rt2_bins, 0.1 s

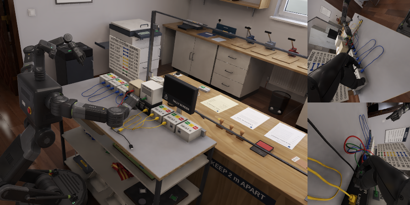R 598 -208 920, 65 6 -76, -6 100 2, 7, tips 15 31 124, 16 61 126, 7 45 63, -10 43 56, -22 42 51. L 506 399 1074, 34 0 -94, 0 100 0, 20, tips 15 -22 125, 15 -71 126, 6 -43 74, -10 -40 66, -21 -39 59. Base. Camera -506 -1516 1941, 61 62 -49, 74 -67 9

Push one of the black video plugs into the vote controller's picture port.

0 136 128 127 128 128 128 255 128 128 128 128 128 128 128 128 128 128 128 128 128 128 128 128 128 128 128 128 128 201 128 128 128 128 128 128 128 128 128 128 128 128 128 128 128 128 128 128
